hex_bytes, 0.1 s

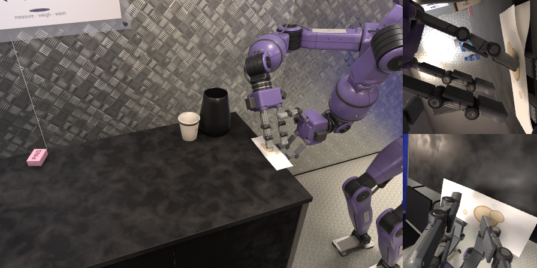R 234 630 873, 20 82 -54, -30 57 76, 38. L 238 600 856, -93 0 -36, 0 100 0, 128. Camera 1536, 0 57 82, 100 -1 0

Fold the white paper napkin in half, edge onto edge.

7DD7FE804800800800B408067FD805800800800001
